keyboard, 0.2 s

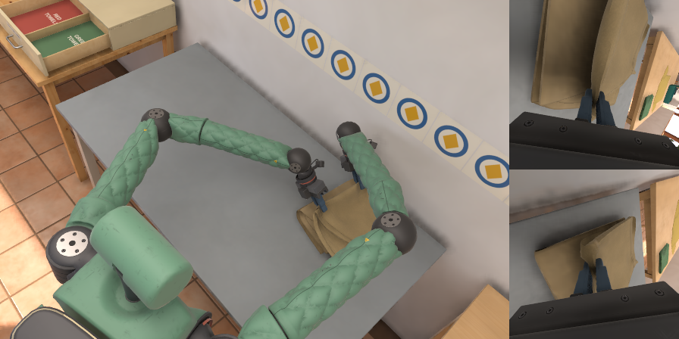R 507 1295 956, 36 78 -51, 45 -62 -64, 8. L 351 1294 849, 52 77 -37, 45 -62 -64, 9. Base. Camera 1389, 7 79 61, 100 -9 0

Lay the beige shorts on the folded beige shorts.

R> a8 f12 w12 k1 l1 x2 L> a8 f11 w12 k1 l1 x4
